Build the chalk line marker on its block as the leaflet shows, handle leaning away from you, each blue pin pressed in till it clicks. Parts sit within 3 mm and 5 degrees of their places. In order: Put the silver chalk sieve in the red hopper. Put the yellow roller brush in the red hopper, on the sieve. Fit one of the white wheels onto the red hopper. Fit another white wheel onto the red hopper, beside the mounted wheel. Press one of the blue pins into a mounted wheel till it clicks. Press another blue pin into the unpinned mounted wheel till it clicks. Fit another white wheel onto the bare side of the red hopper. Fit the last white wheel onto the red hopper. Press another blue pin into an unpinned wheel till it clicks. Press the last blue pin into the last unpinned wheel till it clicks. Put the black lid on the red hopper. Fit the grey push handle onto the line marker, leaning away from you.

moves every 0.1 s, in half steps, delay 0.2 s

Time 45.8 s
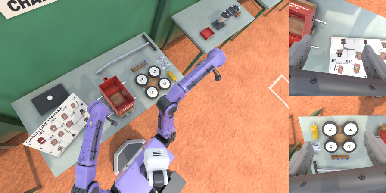C569 R615698354500600500433500425094e562682301 L478725289500600500433500425094e472683206

hold
R500494500 L500494500
R500480500e500482500 L500482500e500482500
R500462500e502462500 L500462500e500464500
R500444498e502446500 L500444500e502446500
R500434498e507438497 L500432498e502442502
R500434498e507440497 L500434498e504442501
R500440500e504442499 L500440498e502444500
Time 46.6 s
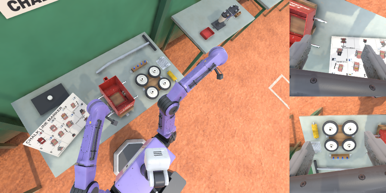C569 R615694354500600500433500425094e563677301 L478721289500600500433500425094e472679206

R500450500e494448503 L500452500e498444498
R500468500e489458506 L500468500e496454499
hold
hold
R500498500
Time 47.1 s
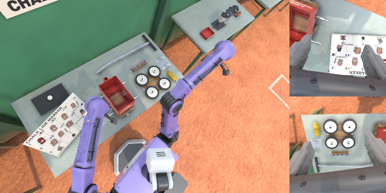C569 R615683354500600500433500426094e563666301 L478710289500600500433500425094e472668206

hold
hold
hold
B500500499
B500500494
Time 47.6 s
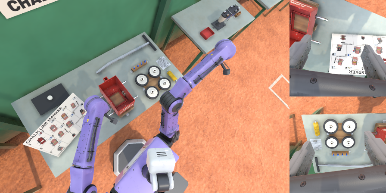C569 R616682354500600500433500426094e562665301 L478709289500600500433500425094e472666206

B500500484
B500500472
R504500499 L504498501 B500500461
B500500452
B500500443
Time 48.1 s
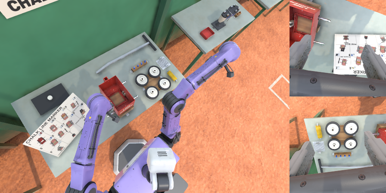C569 R622681350500600500430500429094e566665301 L481709292500600500430500429094e472666209

R504500497 L502500502 B500500435
B500500428
B500500422
B500500417
B500500414
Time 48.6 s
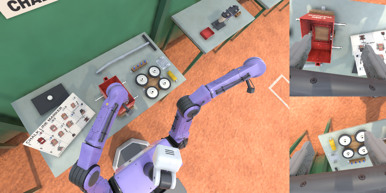C569 R651681332500600500416500446094e583665296 L501709305500600500416500446094e473666225

B500500412
B500500412
B500500413
B500500415
B500500418
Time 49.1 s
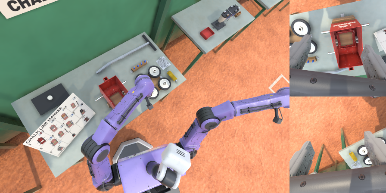C569 R682682297500600500404500473094e607665282 L531709316500600500404500473094e480666247

B500500423
B500500430
B500500438
B500500446
B500500455
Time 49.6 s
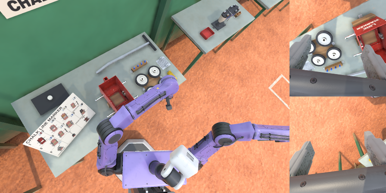C569 R700682259500600500400500500094e624665265 L559709318500600500400500500094e493666265

R498498502 B500500465
L496500501 B500500476
R499500504 B500500487
R497500505 B504500496
B514500500
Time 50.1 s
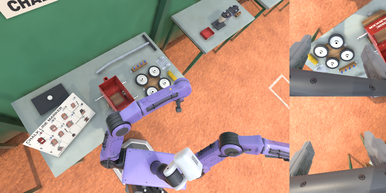C569 R705682239500600500401500513094e631665253 L573709316500600500401500513094e501666273

B529500501
B544500501
B556500501
B562500501
L499502506 B564500501
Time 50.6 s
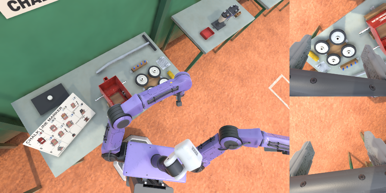C569 R706681250500600501401500513094e632665263 L574708327500600501401500513094e502666283

B560500500
B553500500
B540500500
B526500500
B511500502
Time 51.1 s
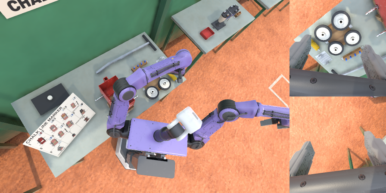C569 R710682282500600500401500513094e636665293 L578709358500600500401500513094e506666313

B503500509
B501500522
R497498496 B505500538
L495502507 B508500552
R497500517 B510501563
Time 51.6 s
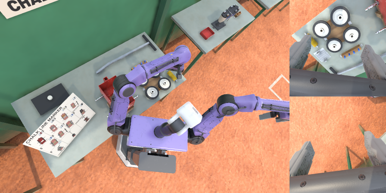C569 R709682290500600500400500509094e636665301 L575708362500600501400500509094e505666319

B510501572
R496498501 B511501578
B511501580
B512501580
B512501578
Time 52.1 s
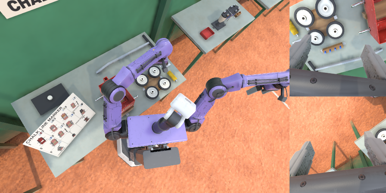C569 R697682332500600500401500486094e624665322 L549709369500600500401500485094e493666311

B511501573
B509501565
B508501555
R502498491 B506500542
B504500527
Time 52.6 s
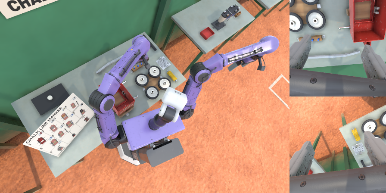C569 R674682371500600500408500461094e605665343 L521709370500600500408500461094e482666298

B502500512
R507500497 L506500501
R506500497
hold
hold
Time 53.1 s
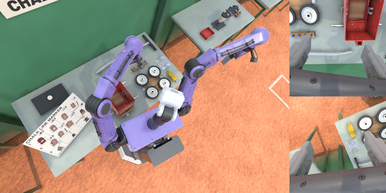C569 R666682379500600500411500455094e598665349 L514709368500600500411500455094e479666293

hold
hold
hold
hold
hold
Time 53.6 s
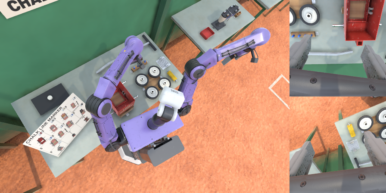C569 R666681378500600500411500455094e598665349 L515709368500600500411500455094e479666293

hold
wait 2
R501506504498496500500
R502518512492488500500
R502534522484478501500
R502550534476466501500
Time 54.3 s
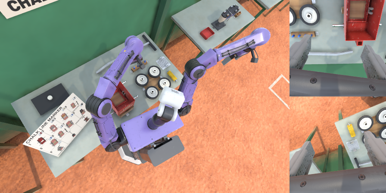C569 R667682379500600500411500455094e598665349 L515709368500600500411500455094e479666293

R503568546470454502500
R504586556464442503500
R504602564458430506500e514530544
R501618571453420511500e517536548
R498634578450410514500e520542551
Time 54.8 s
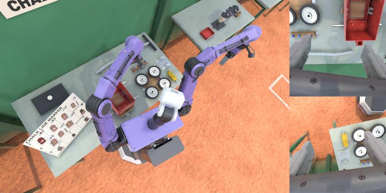C569 R667692385501599484424491436094e599668354 L515709368500600500411500455094e479666293

R495648582449400520500e519550556
R490662585450392524500e519554557
R482674589451388532500e519560557
R472684589454384537500e521564555
R462692589457380543500e520568553
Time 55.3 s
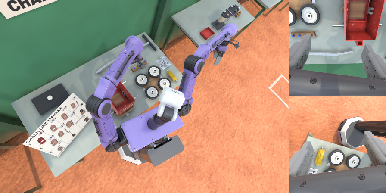C569 R667718400511588455476458412094e603677365 L515709368500600500411500455094e479666293

R449696587462378548500e521568547
R435698586467380553500e522568543
R420694582474382556500e522566539
R407686579480388559500e525566534
R398674574487392559500e526562528
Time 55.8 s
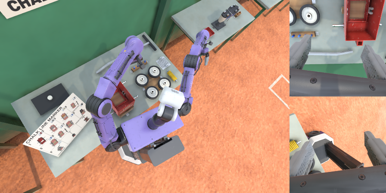C569 R660756418529578445556439443094e607690375 L515709368500600500411500455094e479666293

R391658571493400560500e526560521
R387640568499406557500e526556518
R388620564504414554500e527550513
R391600559510424551500e524542510
R399580556513432546500e526538507
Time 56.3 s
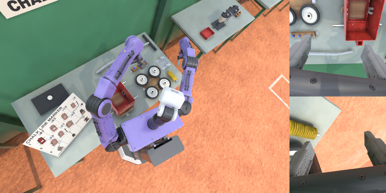C569 R640790432532585459594468507094e612704381 L515709368500600500411500455094e479666293

R408562552514442540500e521534504
R419546546515452534500e523532504
R432534541515462528500
R447524532513470524500
R462514523511478516500
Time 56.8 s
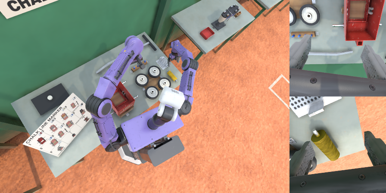C569 R621807443519595477587494550094e616712383 L515709368500600500411500455094e479666293

R476508515506486511500
hold
hold
hold
hold
